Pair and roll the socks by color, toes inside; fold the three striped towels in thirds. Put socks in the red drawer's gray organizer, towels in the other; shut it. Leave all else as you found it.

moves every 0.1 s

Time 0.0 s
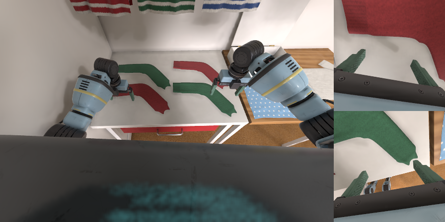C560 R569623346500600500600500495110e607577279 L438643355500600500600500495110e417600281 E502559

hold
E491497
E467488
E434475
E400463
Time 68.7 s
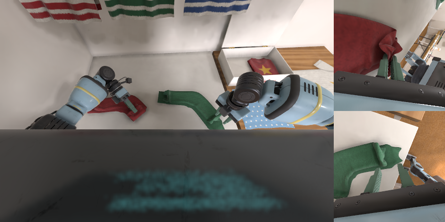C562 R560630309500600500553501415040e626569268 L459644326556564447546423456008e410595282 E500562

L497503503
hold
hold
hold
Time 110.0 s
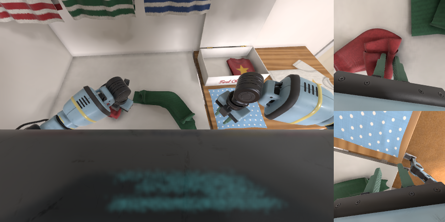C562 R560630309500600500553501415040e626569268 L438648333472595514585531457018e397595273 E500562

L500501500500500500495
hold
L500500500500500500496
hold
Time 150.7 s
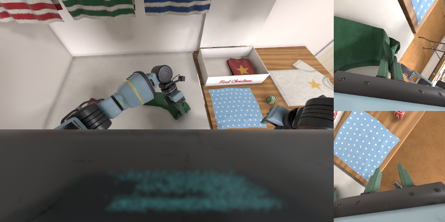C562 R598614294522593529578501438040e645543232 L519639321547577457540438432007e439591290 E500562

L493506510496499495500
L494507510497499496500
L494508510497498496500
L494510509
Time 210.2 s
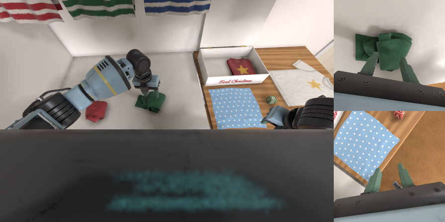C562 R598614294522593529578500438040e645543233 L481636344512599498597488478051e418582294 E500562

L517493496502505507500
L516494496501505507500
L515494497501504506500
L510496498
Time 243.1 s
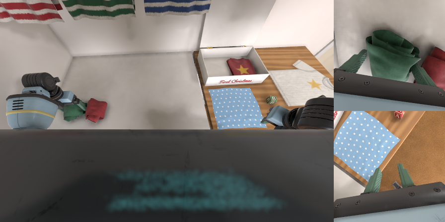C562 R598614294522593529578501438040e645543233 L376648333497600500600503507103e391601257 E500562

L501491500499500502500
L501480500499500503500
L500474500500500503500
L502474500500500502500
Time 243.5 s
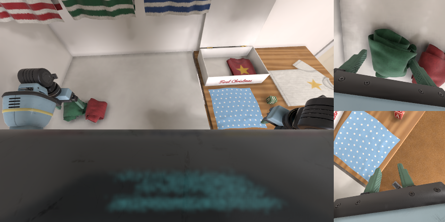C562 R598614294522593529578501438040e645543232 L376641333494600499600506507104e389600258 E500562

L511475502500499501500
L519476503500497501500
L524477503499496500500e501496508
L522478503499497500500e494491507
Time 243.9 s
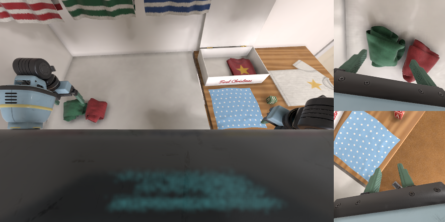C562 R598614294522593529578501438040e645543232 L383631333493600499599507510104e390599260 E500562

L513486502500498500500e494493504
hold
hold
hold
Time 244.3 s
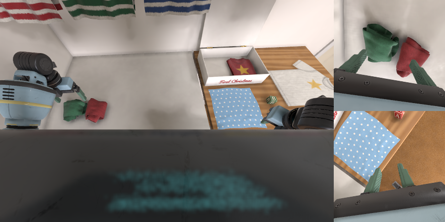C562 R598614294522593529578500438040e645543232 L387627334493600499599507512104e389597261 E500562

E500492
E500471
E500446
E500433
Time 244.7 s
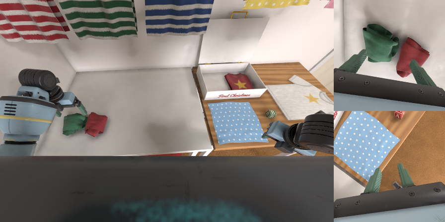C554 R598617292522593529579501438040e645545230 L386630331493600499599507512104e388600259 E500554

E500443
hold
hold
hold
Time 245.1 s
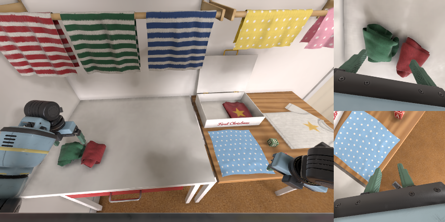C545 R598620290522593529579501438040e645549228 L386633329493600499599507512104e388603256 E500545

hold
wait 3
R494499509497494496504 L510496502501505504495e496497500
R488498518495489493500 L520492504502510508500e493494501
R485497522494487492500 L524490505503512509495e492492503
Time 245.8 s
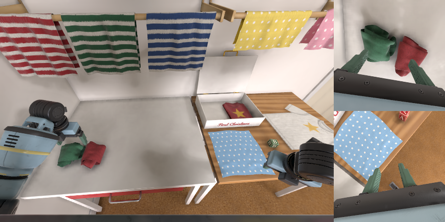C545 R595620294525593527583494445044e644553235 L391631329487599501599513505099e387602257 E500545

R485497522493486491500 L523490505503512509500e493490504
R485497521493486491500 L523490504503513509495e494489506
R485497521493487491500 L523490504503512509500e495489509
R485497521493487491500 L524491505502512508495e496489511
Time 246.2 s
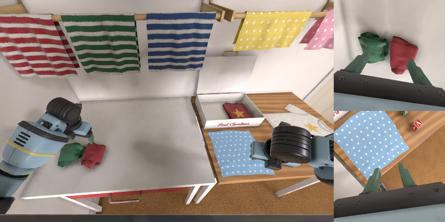C545 R589618303531592523591478464044e638561250 L401627331474596509596527488090e384597259 E500545

R485496522494486491500 L524490505502512508500e498488513
R485496522494486492500 L524489505503512509495e499488513
R485497522494487492500 L525490505503512509500e501489514
R486497522493487491500 L525490505503513509495e505493514
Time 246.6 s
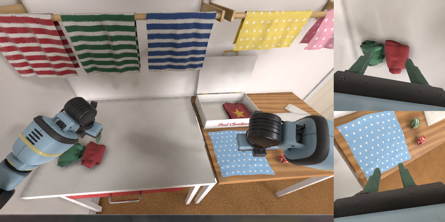C545 R582617313538590522592464486044e630565264 L411623333464592518588540473080e384592265 E500545

R485496522493486491500 L525490505503513509500e509497513
R485497522494486491500e479494528 L525491505502512509495e511498514
R485497522494487492500e479487528 L525490505502512509500e509493516
R485496522494487492500e478485527 L525489505503512509495e506487518
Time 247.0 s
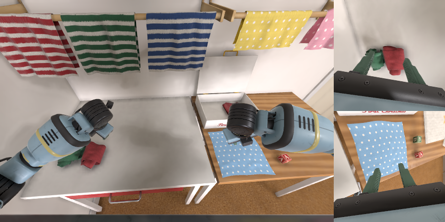C545 R576615322546586521587452509044e620563276 L422619335456585529575552459070e388590272 E500545

R485496522493487492500e477484525 L525489505503512509500e506483519
R485497522493486492500e476483524 L525490505503512509495e507481520
R485496522495486492500e477482522 L525489506503512508500e508482519
R486494518501487492500e482482516 L523490507505511507495e509488515
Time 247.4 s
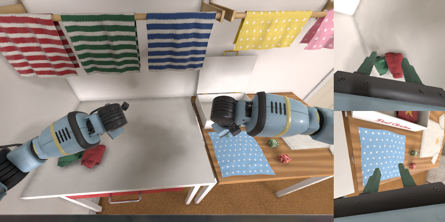C545 R570614331551583522578444528044e610556287 L431615337452578540561563451060e391583280 E500545

R488491513507488493500e488482510 L521490508508509505500
R489490511510488494500e492487506 L520490508510508505495
R489490511511488494500e494493505 L520489508510508505500
R488491511511488494500e494496505 L520490508510508505495
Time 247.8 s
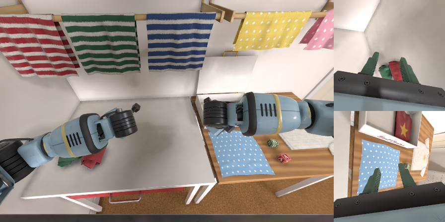C545 R565611337554574540565433535044e606550291 L440611340452568555548573452050e396581284 E500545

R488490511511488494500 L520490508510508504500
R488489511511488494500 L520489508510508504500
R489490510510488494500 L519490507509508505500
R493494506506493496500 L512494504505505503500
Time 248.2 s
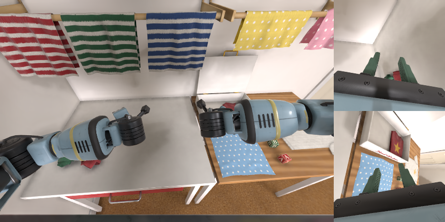C545 R560605342551559563550421534044e604549292 L450606344456554571536584459045e400580287 E500545

hold
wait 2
L500500500
hold
R501501500
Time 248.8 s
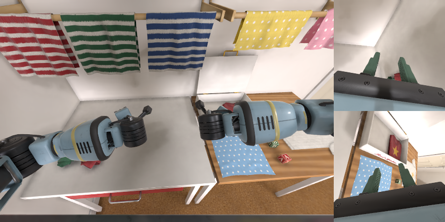C545 R559605342550557565549419533044e603548292 L451605344457553573535584459045e400580287 E500545

hold
hold
hold
R495495504505494497500 L509496504505503502500
R489491508509489495500 L517491507509507504500
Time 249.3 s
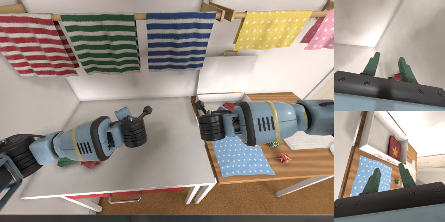C545 R559604343549555568547418533044e603548292 L452604345457551575534586461045e401580287 E500545

R487489510510488494500 L521489507510508505500
R487489511511488494500 L521489507510508505500
R487489511511488493500e494493503 L521489507510508505500
R487489510510488493500e494492503 L521489507510508505500
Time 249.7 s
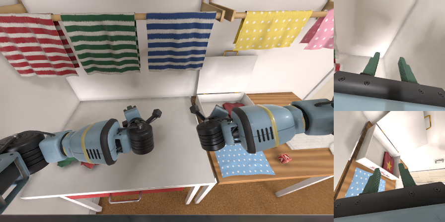C545 R554600347541541581535410528044e601546293 L460600347463538585525592470045e405579290 E500545

R486488509511487494500e494492503 L521489507510508505500
R486490509511487494500e497496502 L521491507509509505500
R487489509510488494500e498496501 L521488507509509505500
R487489509510488494500 L522488507510508505500
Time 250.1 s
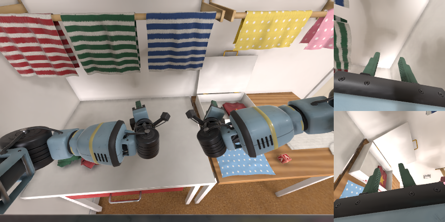C545 R547595352526522594520403517044e599544294 L470595351473521594514598482045e409577293 E500545

R486490509511488494500e500501500 L522490506510508505500e510493507
R486489509511488493500e502507499 L522490506510508505500
R486489508510488493500e507509497 L521489506510508505500
R486489508510488494500e508510496 L522489506510508505500
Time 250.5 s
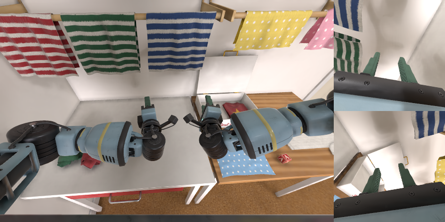C545 R541590355510505599508400504044e600545294 L480590353483504599505600496045e414574295 E500545

R486489508511488494500e508510495 L522489506509508505500
R487488508512488494500e507509495 L520488506510508504500
R491487509514493497500 L512487508513505503500
R497486511517497499500 L503487510517502502500
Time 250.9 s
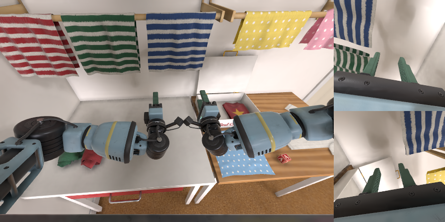C545 R536585359495487599501401487044e602550293 L487585357494487599499599513045e417572297 E500545

R499483512519499501500e494514502 L499484511519501502500
R499484511518500502500e494519501 L499484511518500502500
R500485510518501502500 L500484510518500501500
R500484510519500501500 L500483510519500501500
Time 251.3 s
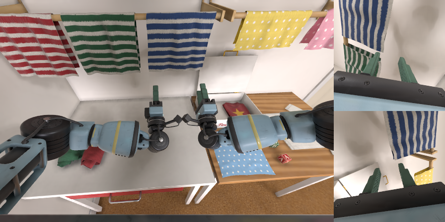C545 R535578364495460592503408460044e599556294 L487578361494461592498592539045e420572298 E500545

R499484510519500501500e488513503 L499484510519500501500
R500484510519500501500e488517502 L499485510518500501500
R500485509519500501500 L499485509518500502500
R500487508517500501500 L499486508517500502500
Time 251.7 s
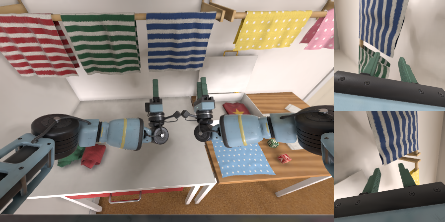C545 R535571368495436577504423436044e593562295 L487572366495437577496577563045e426572299 E500545

R499492505510500501500 L500491505511501501500
hold
hold
R501499499500500500500
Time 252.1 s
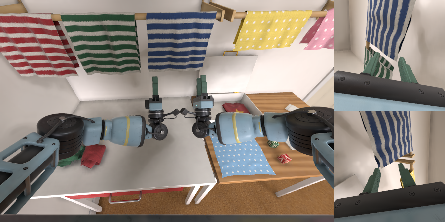C545 R535569369495429571504429429044e590564296 L487569367496429571496571571045e428572299 E500545

R500499501 L500500501
R499498505 L499499505
R498497510 L498497508
R497496512 L498496510
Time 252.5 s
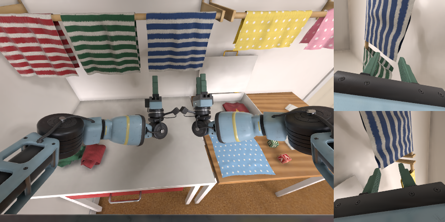C545 R534568371495429570504429429044e590563296 L487569369496429571496571570045e428572299 E500545

R497496512 L498496511500499500500e505495502
R497496511500501500500 L499497511
R498496511 L499496510
R497497511 L498497510
